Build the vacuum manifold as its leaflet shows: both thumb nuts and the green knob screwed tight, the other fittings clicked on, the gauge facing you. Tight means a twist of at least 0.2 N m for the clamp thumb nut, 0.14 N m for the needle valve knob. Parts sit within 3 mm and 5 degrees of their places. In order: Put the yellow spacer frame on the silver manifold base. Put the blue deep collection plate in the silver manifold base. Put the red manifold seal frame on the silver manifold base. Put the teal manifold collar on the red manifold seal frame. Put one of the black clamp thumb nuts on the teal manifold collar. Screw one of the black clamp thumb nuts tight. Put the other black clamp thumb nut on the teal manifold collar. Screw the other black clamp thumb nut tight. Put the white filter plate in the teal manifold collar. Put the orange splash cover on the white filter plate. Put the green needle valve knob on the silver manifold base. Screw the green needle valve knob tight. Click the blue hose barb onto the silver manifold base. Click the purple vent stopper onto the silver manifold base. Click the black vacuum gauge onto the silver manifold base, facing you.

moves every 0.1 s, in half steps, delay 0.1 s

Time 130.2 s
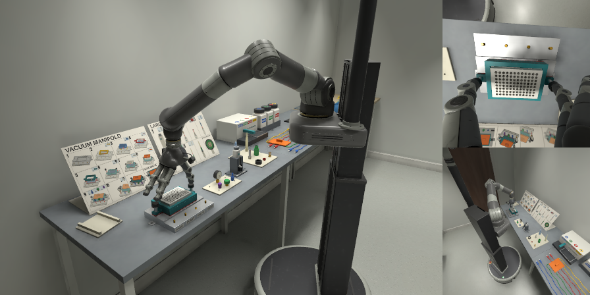C520 R450636515498600500438498422148t500413677i530625657m500584679r470625657e532513499

R506446523500508502500t500508499m500490499
R511438549502516502500t500507499m500489499
R520440575503526505500t500506500m500489500e521444520
R529446595503532507500t500507500m500488500e520446522
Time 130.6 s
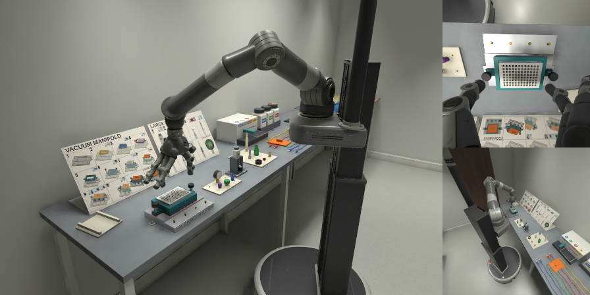C520 R451626521496600500433498426122t500425676i530625657m500570678r470625657e535505500

R534452610503538507500t500507500m500487500
R537462617505540507500t500508500m500488500
R539470617504540509500t500509500m500488500
R543474618502542511500t500509500m500488500
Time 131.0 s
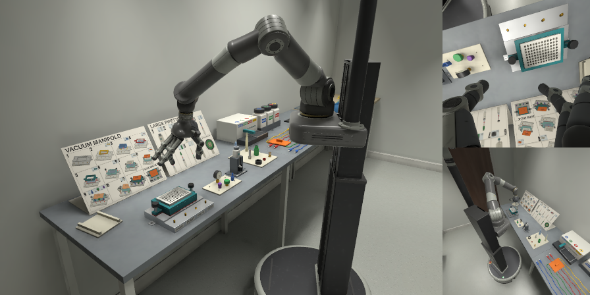C520 R458615544491600504416494447100t500432676i530625657m500555678r470625657e540494505

R544476618502542511500t500509500m500488500
R547480617502542511500t500509500m500488500
R549484617502542511500t500510500m500488500
R551488616500542512500t500510500m500488500
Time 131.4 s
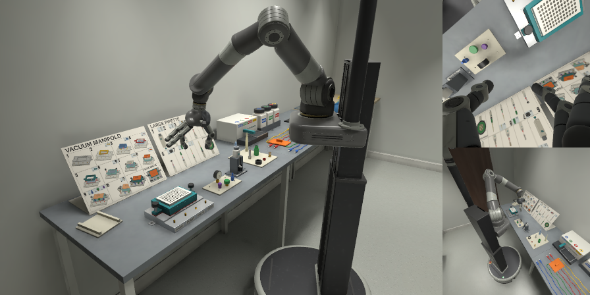C520 R468610570484598509404487476076t500442676i530625657m500541678r470625657e542487511

R555488616500542512500t500511500m500488500
R557490617500542512500t500511500m500495500
R558492613499542514500t500512500m500495500
R562496612497542516500t500512500
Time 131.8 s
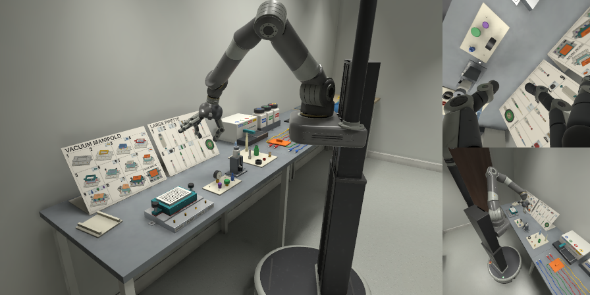C520 R480607596479597514403477508051t500454676i530625657m500528678r470625657e540482521

R564496610497542516500t500513499
R566498610495542515500t500513499
R569500607495542515500t500503499i500499501m500494499r500499501
R571502605495542517500t500502500i500499500m500499500r500500501
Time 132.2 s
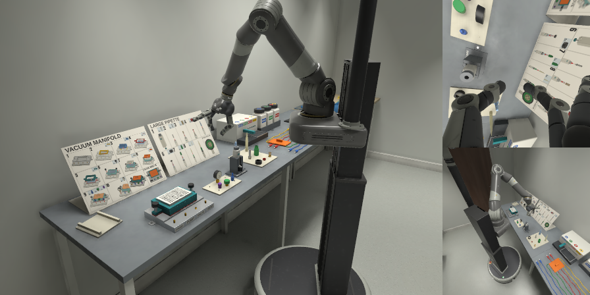C520 R494607620472594519414467539034t500468676i530625657m500525678r470625657e538477537

R573504606495542517500t500502500m500498500e488496583
R576504604495540517500t500507499i500498502m500492498r500496504e485504587
R576506602492540519500t500501500i500504497m500501500r500499500e488506593
R579508599492540521500t500502501m500504501r500501499e495510601
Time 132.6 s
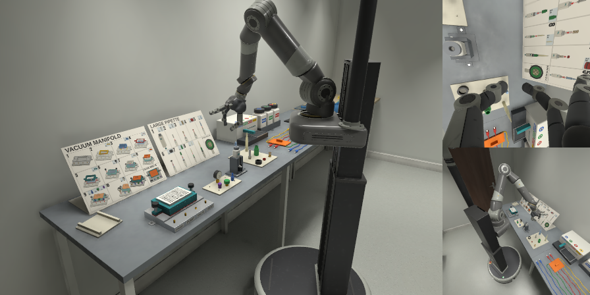C520 R510607644467591524436459565026t500471675i530620661m500521677r470624658e536476556

R583510599492540521500e500514604
R582512595490538519500t500501500i500503497e506518605
R582514591490536519500m500501500e512520606
R583516587490536520500i500503497e520524608
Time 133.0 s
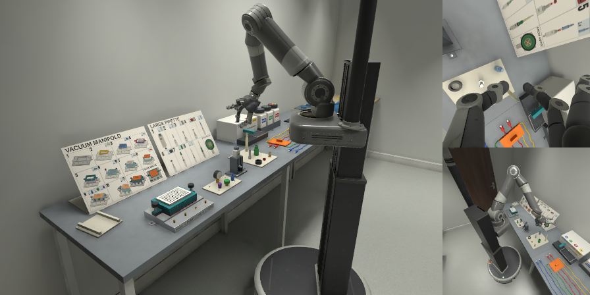C520 R528610665461587529465457583028t500473676i530622659m500524678r470625657e536479579

R585516588490536522500e530526610
R587520586488534522500i500504496e538530609
R588522582488534520500e547532607
R590524582488534520500e553536604
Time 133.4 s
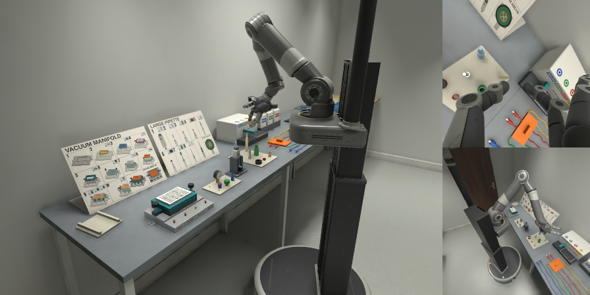C520 R546613685455583532495462592028t500473676i530622659m500524678r470625657e542485603

R592528581488534522500e564542602
R595534579487534524500i500503497e573548599
R597536580487532524500e580552593
R596542575488532522500i500503497e585556586
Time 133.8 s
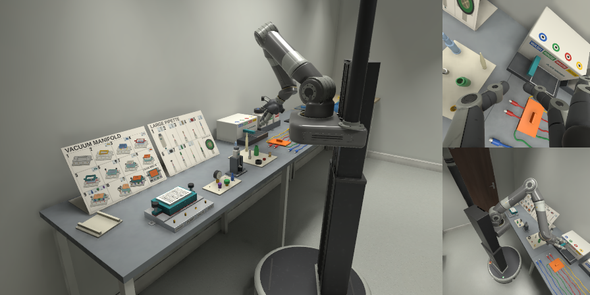C520 R566620703450579536525473593028t500473676i530622660m500524678r470625657e556494626

R596548571488530522500e589562578
R589554566488528520500e586568570
R582562559488526518500e582572559
R567564545491520517500i500503497e571572546
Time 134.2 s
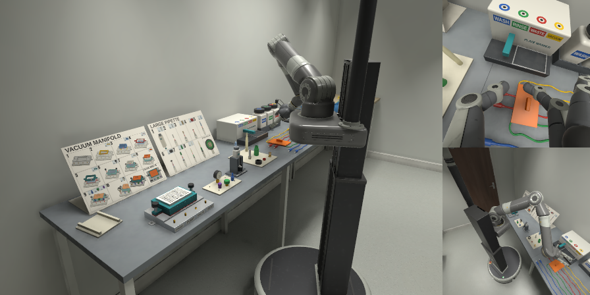C520 R587630718446574540548489587028t500473676i530621660m500524678r470625657e576508643

R550564534493516513500
R530558522497510507500
R518548514499506504500i500503497
R509536506500504500500
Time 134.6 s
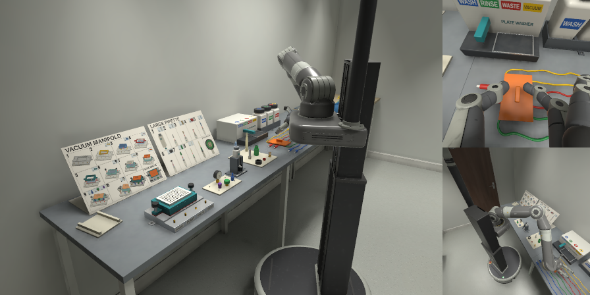C520 R599644726443571541559500581028t500473676i530620661m500524678r470625657e589522651

R504528503i500503497
R500518500i500503497
Ri500503497
R500500500i500503497
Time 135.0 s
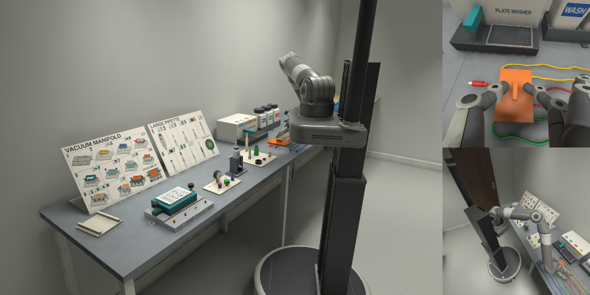C520 R600650727444571542560500580028t500473676i530618663m500524678r470625657e591528653

hold
hold
R501510496500502500500
R501520494
R501526496
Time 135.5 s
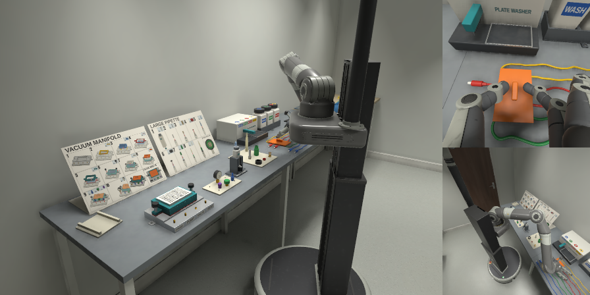C520 R600651727444571543561500579028t500473676i530616665m500524678r470625657e591528653

R500528500502500500500i500506495
R500524500
R500516498
Ri500505496
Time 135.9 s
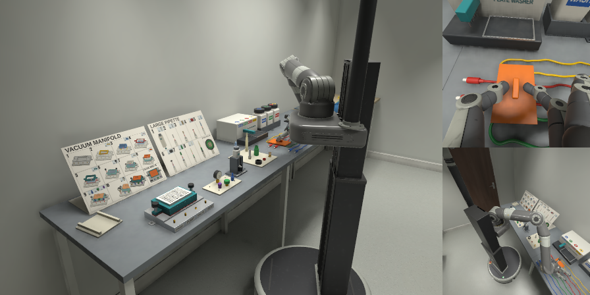C520 R600657727444571543561500579028t500473676i530617663m500524678r470625657e593532654

Ri500505496
Ri500505496
Ri500504496
R500500500t500504500m500496500
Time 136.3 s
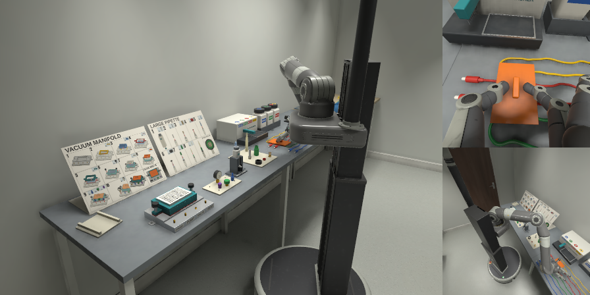C520 R600658727444571543561500579028t500473676i530622659m500524678r470625657e593533654

Ri500502498m500495500
Rt500504500m500495500
Rt500504500m500495500
Rt500504500m500495500
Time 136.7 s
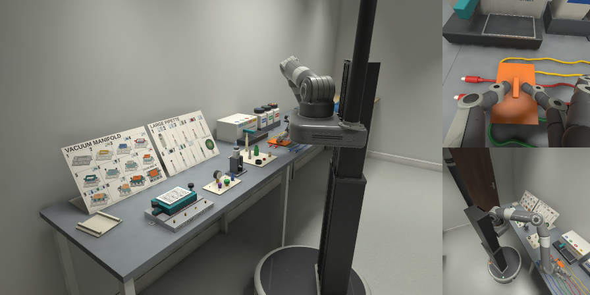C520 R600658727444571543561500579020t500477676i530621660m500520678r470625657e593533654

Rt500504500m500495500
Rt500504500m500495500
Rt500501500m500498500
Rt500504498i500502498m500492496r500498502
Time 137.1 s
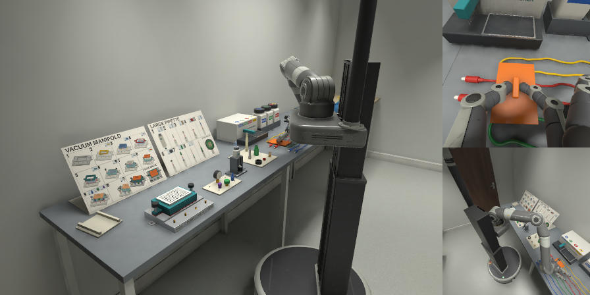C520 R600658727444571543561500579012t500481676i530621660m500516679r470625657e593533654

Rt500509496i500498501m500484493r500494505
Rt500514494i500494505m500479490r500493506
Ri500493505r500492506
Ri500495504m500480491r500492506
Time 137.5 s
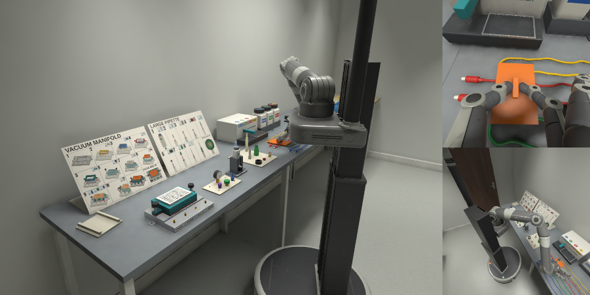C520 R600658727444571543561500579009t500482675i530616664m500514678r470620661e593533654

Ri500496503r500492506
Ri500499501r500492505
R500498500r500492505
R500488500i500499501r500492505
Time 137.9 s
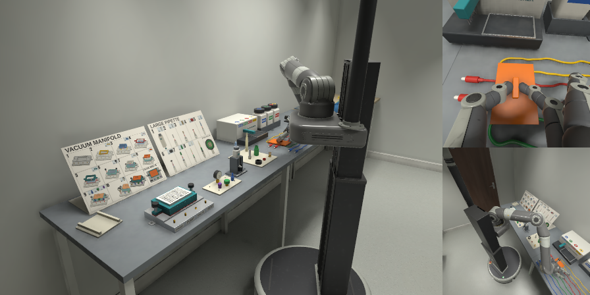C520 R600658727444571543561500579008t500482675i530609670m500514678r470610668e593533654

R498476500r500492505e491484496
R494454497e485468493
R489436492500498500500
R475418483500494500500
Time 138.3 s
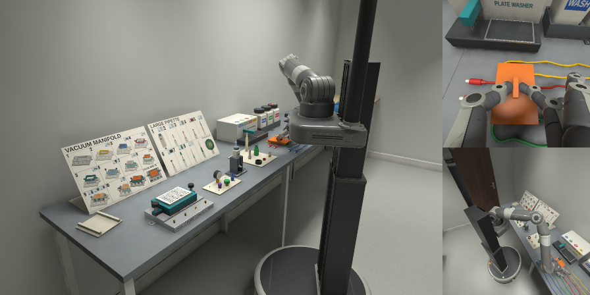C520 R600653727444571543561500579008t500482675i530607671m500514678r470601674e591529653

R457410469498492500500
R437408457500488500500e454418463
R423414446500484500500
R412426438498480502500
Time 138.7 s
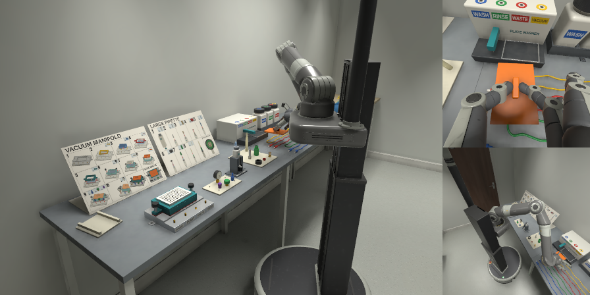C520 R591634721442571541557499582008t500482675i530606671m500514678r470600674e583512647

R409436434498480502500
R406446429500480500500
R404452425500478500500e452446444
R403458420500478502500e454452442
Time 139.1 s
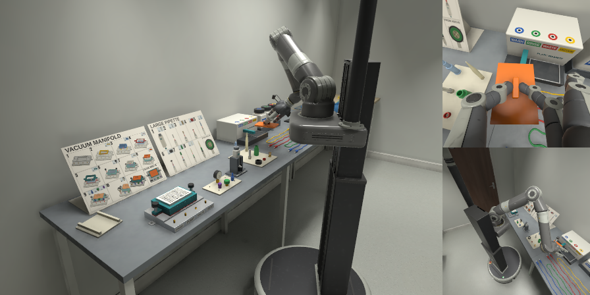C520 R571619706437571532545499589008t500482675i530606671m500514678r470600674e573495635

R405462421500478502500e460454441
R406466417498476500500
R406470415498476500500
R407474413500478500500
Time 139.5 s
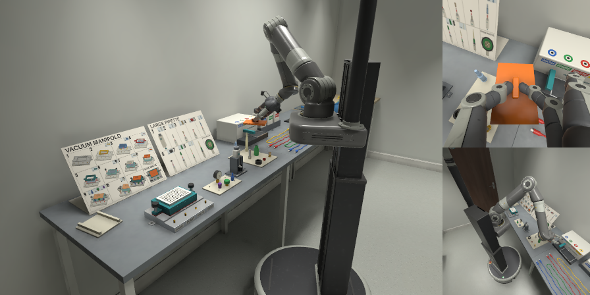C520 R550611688433571521530499596008t500482675i530606671m500514678r470600674e563485622

R409478409500478502500
R412480406500476502500e475470440
R414482406500476500500
R415486404498478500500
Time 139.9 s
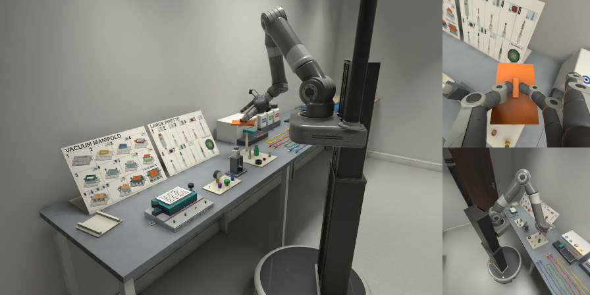C520 R530606668430570510513499599008t500482675i530606671m500514678r470600674e558476608

R415486402498478500500
R419488401500478500500
R422492397500476500500e485484448
R424496396500476502500e485488450
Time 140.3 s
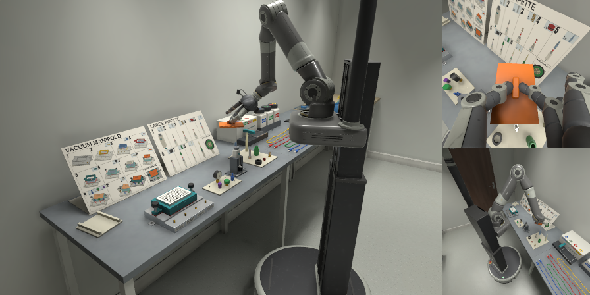C520 R511603647429571498496499600008t500482675i530606671m500514678r470600674e555470595

R422496395500478502500e489490453
R427498394500478500500e490490455
R429500391500476500500e488492459
R433502391500478500500e485498461
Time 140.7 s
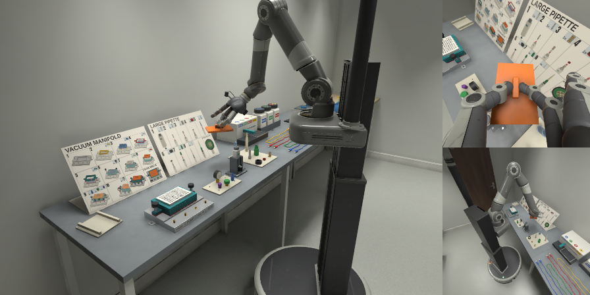C520 R494602623431571486479499598008t500482675i530606671m500514678r470600674e552468584

R436506390500478500500e485500461
R438508388500478500500e483504462
R438510386500478502500e479508463
R441512385500478502500e474510465
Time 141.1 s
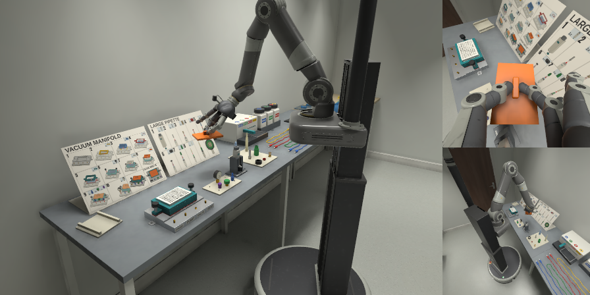C520 R480603599434571475463499593008t500482675i530606671m500514678r470600674e549468575

R445514384500478500500e473514462
R447518384500478500500
R449522384500478500500
R451526383500480500500
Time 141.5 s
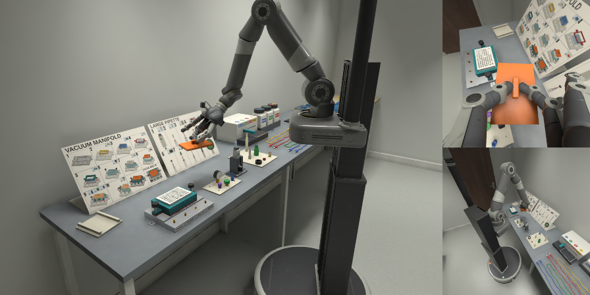C520 R467607573439571464448498585008t500482675i530606671m500514678r470600674e543470567

R455530383500480502500e461530460
R459534384500480502500e457536457
R461542385500480500500e457540457
R463548393500482500500e455546459
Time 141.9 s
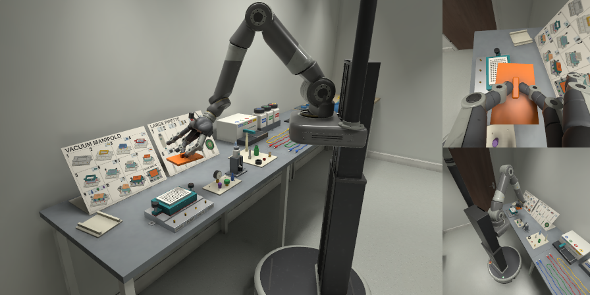C520 R457614547446571455435498576008t500482675i530606671m500514678r470600674e534477558

R468554402500484502500e454552463
R477558420500486502500e455554469
R483560440500490500500e460554474
R489554463500494500500e467546481
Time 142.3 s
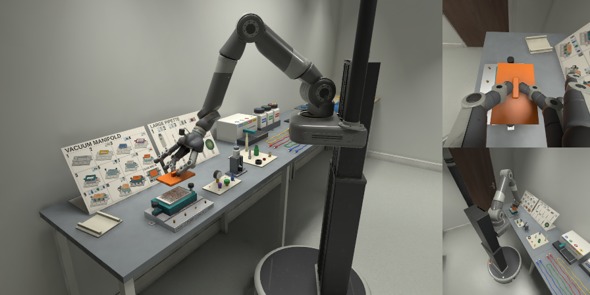C520 R450626525452571448425498567008t500482675i530606671m500514678r470600674e525488550

R494544480e476538489
R497534493e481530494
R500526498e486522497
R502514500500500500500e492512498
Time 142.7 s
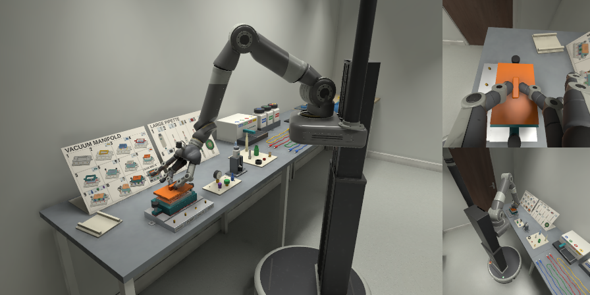C520 R448636519454571447424498564008t500482675i530606671m500514678r470600674e519496547

hold
hold
hold
hold
R500506502
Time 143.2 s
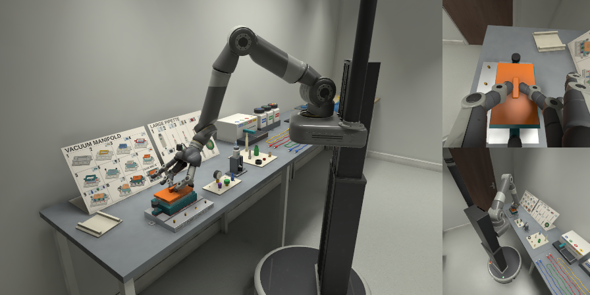C520 R448638519454571447423498564008t500482675i530606671m500514678r470600674e518498547

R499510504
R499512504
R500512502
R500510500
